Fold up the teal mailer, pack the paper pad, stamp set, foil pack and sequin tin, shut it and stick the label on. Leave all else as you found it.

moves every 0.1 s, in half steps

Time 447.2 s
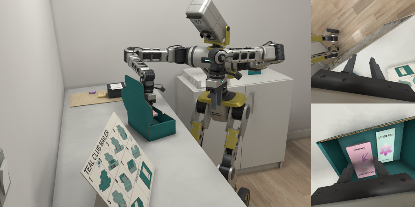C521 R480668633490599493551499414057e458598702 L560625558500600500444500417039e626577587

R499580501e500528492
R499544501e501512493
R499516501
hold
hold
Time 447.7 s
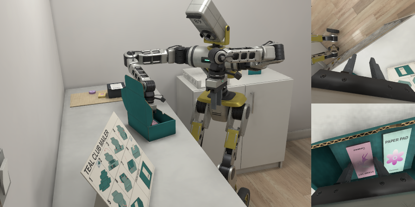C521 R480679633490599492551498414057e458602701 L560625558500600500444500417039e626577587

R500500500500500500520
hold
hold
hold
hold
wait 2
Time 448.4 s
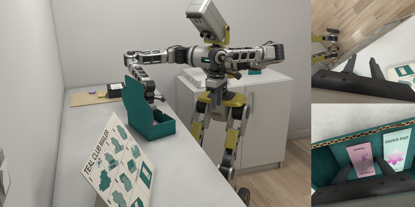C521 R480679633490599492551498414077e458602701 L560625558500600500444500417039e626577587

R500480500
R500448500
R499412501
R496388504
R481398529e499462545
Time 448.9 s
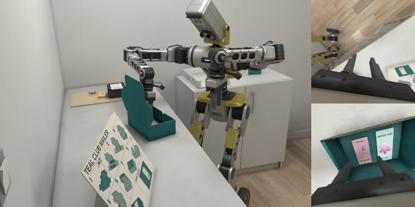C521 R479659634490599491551498414077e458597704 L560625558500600500444500417039e626577587

R459432568e498482585
R442468596e502504613
R436488607501500499520
R435496612501504499500
R434498610503508500500
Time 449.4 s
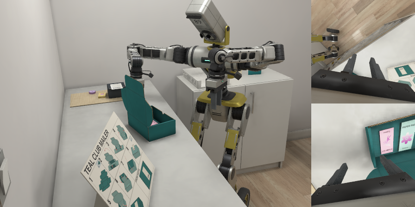C521 R463652661491599492549498413097e460598734 L560625558500600500444500417039e626577587

R434498610503512500500
R434498610501516499500
R431498610501516499500
R429500609503516500500e550532570
R428500608503516500500e545530555
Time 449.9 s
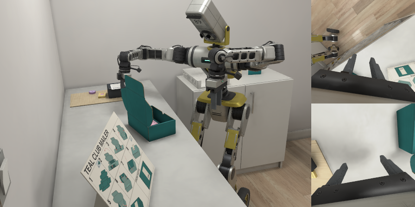C521 R444651690491599494536498407097e473607759 L560625558500600500444500417039e626577587

R428500608504516498500e540522545
R427500606503516500500e532516533
R427500606503516500500e525514523
R427500606501516499500
R425500605501516499500
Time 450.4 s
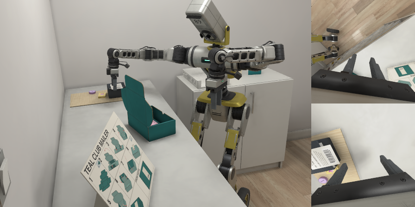C521 R424651720493600496522498403097e481612768 L560625558500600500444500417039e626577587

R427500606503516500500
R425500605503516500500
R425500605503514500500e482494484
R425500605503510500500e475494474
R429518598503506503500
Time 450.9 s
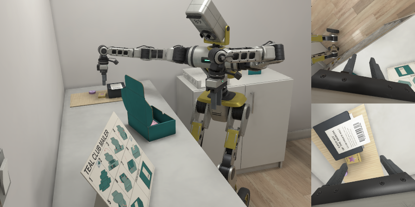C521 R404652748494600498510499401097e478610765 L560625558500600500444500417039e626577587

R437544586
R457542561
R480520525
R493502502501500501500
hold
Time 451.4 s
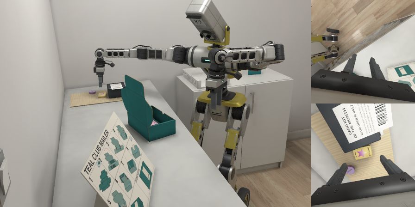C521 R397658759493600499510499401097e473607759 L560625558500600500444500417039e626577587

R497500500
hold
hold
R500516500
R500542500
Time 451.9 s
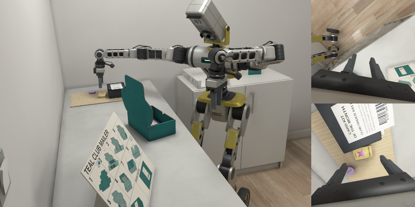C521 R397661759493600499510500400097e473607759 L560625558500600500444500417039e626577587

R500568500
R500584500
R500574500
R499548501
R499524501
